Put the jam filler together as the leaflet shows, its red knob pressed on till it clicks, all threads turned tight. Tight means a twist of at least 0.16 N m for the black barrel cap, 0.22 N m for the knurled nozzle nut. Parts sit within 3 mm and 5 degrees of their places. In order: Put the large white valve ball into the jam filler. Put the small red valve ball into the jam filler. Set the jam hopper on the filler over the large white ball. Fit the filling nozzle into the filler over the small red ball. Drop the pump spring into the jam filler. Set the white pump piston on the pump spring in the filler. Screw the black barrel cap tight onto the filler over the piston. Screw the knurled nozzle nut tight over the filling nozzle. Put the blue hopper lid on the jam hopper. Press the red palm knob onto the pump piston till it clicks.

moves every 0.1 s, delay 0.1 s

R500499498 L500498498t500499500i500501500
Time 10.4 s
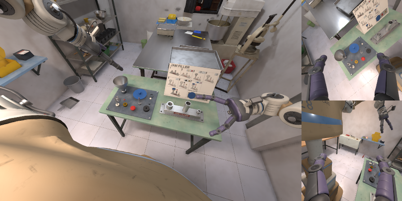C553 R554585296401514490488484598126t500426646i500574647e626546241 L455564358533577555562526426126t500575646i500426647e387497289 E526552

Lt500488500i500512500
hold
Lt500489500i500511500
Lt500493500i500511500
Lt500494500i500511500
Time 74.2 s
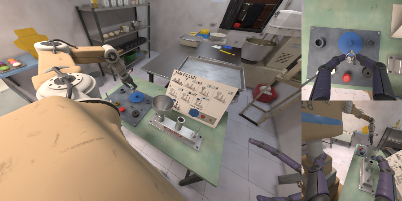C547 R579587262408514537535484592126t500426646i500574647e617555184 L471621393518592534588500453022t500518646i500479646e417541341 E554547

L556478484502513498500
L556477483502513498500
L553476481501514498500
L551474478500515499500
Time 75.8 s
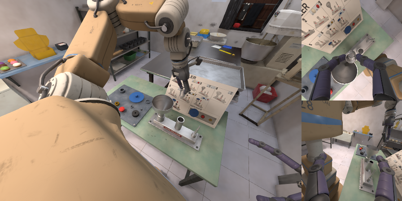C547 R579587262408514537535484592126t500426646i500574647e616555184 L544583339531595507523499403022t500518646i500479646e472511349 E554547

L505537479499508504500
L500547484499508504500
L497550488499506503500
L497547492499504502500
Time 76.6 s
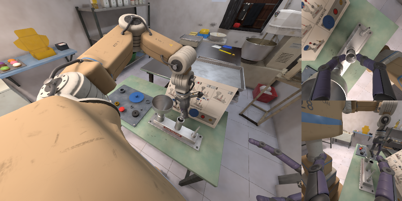C547 R579587262408514537535484592126t500426646i500574647e616555184 L546616329525597501508499400022t500518646i500479646e484527351 E554547

hold
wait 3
L499499500
L498499500
hold
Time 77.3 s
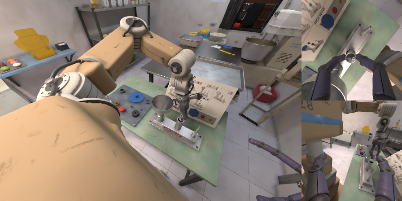C547 R579587262408514537535484592126t500426646i500574647e616555184 L546617329525597501508498400022t500518646i500479646e484527351 E554547

hold
hold
L499500500
L499502500
L499505499
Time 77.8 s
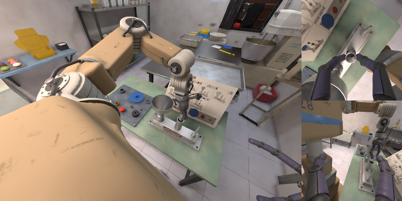C547 R579587262408514537535484592126t500426646i500574647e616555184 L546617329525597501508498400022t500518646i500479646e484528351 E554547

L500507499
L499509499
L499509499
L499509499
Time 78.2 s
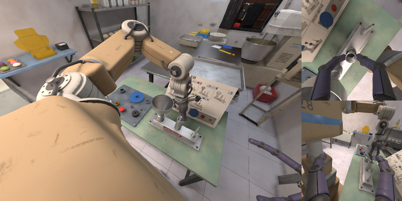C547 R579587262408514537535484592126t500426646i500574647e616555184 L546621329524597501508498400022t500518646i500479646e485530351 E554547

L499510499
L499509499
L499507499
L499503499
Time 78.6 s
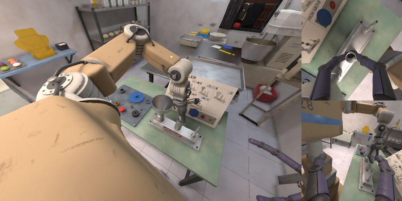C547 R579587262408514537535484592126t500426646i500574647e616555184 L546626329524597501508498400022t500518646i500479646e486533352 E554547

L499500499
Lt500491497i500516494
hold
Lt500494498i500512496
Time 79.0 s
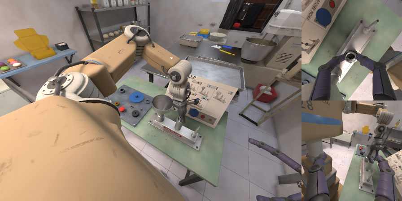C547 R579587262408514537535484592126t500426646i500574647e616555184 L546626329525597501508499400022t500518646i500479646e486533352 E554547

Lt500498499i500504499
Lt500501500i500499501
Lt500502499i500496500
Lt500504500i500494500
Lt500507500i500492500
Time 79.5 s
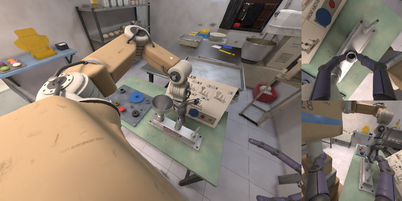C547 R579587262408514537535484592126t500426646i500574647e616555184 L546626329525597501508498400026t500521646i500478646e486533352 E554547

hold
Lt500504500i500499500
L499497499
L499486500499499500500
